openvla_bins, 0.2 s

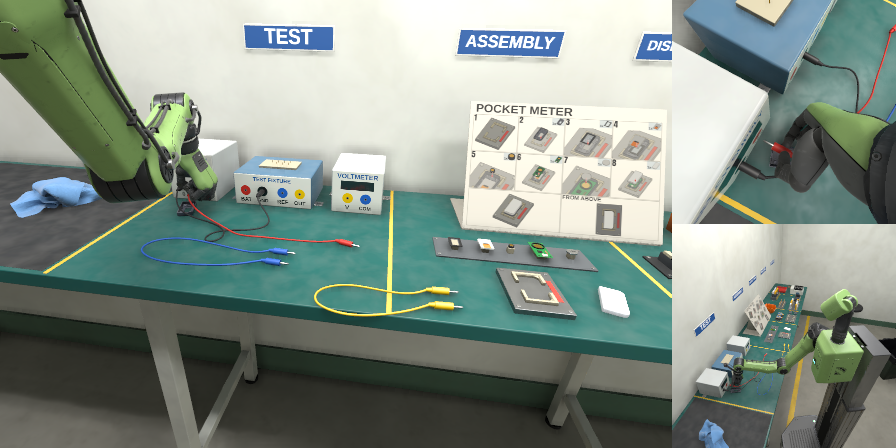R -359 -70 888, -57 58 58, 79 58 20, 0, tips 17 36 106, 19 56 108, 7 45 62, -10 43 55. Base. Camera 367, 3 -90 -44

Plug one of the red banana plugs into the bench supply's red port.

129 126 133 128 127 127 1 128 128 128 128 128 128 128 128 128 128 128 128 128 128 128
